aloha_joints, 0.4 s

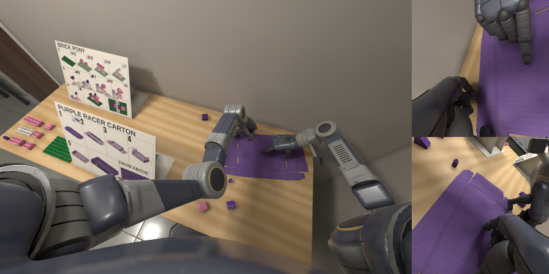R joints 68 49 -87 67 88 -74 -90, 441 -286 792, 1 -1 -100, 13 99 -1, 68, tips 15 -9 124, 15 105 124, 6 44 73, -10 41 65, -21 39 59. L joints -50 53 58 35 -23 -51 -51, 542 -142 783, 0 14 -99, -50 86 12, 31, tips 16 -15 108, 16 -80 108, 6 -44 74, -10 -40 66, -22 -39 60. Torso joints 632. Base. Camera 98 8 1477, 51 5 -86, 9 -100 0
[-0.878, 0.922, 1.010, 0.619, -0.406, -0.898, -0.891, 0.33, 0.016, -0.015, 0.108, 0.016, -0.080, 0.108, 0.006, -0.044, 0.074, -0.010, -0.040, 0.066, -0.022, -0.039, 0.060, 1.187, 0.852, -1.515, 1.164, 1.538, -1.288, -1.577, 0.71, 0.015, -0.009, 0.124, 0.015, 0.105, 0.124, 0.006, 0.044, 0.073, -0.010, 0.041, 0.065, -0.021, 0.039, 0.059, 0.632, 0.000, 0.000, 0.000]

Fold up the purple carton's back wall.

[-0.838, 0.940, 0.995, 0.549, -0.419, -0.866, -0.881, 0.32, 0.016, -0.015, 0.107, 0.016, -0.079, 0.108, 0.006, -0.044, 0.075, -0.009, -0.040, 0.066, -0.021, -0.039, 0.060, 1.181, 0.840, -1.510, 1.118, 1.548, -1.286, -1.621, 0.69, 0.015, -0.010, 0.124, 0.015, 0.103, 0.125, 0.006, 0.044, 0.073, -0.010, 0.041, 0.064, -0.021, 0.039, 0.059, 0.631, 0.000, 0.000, 0.000]
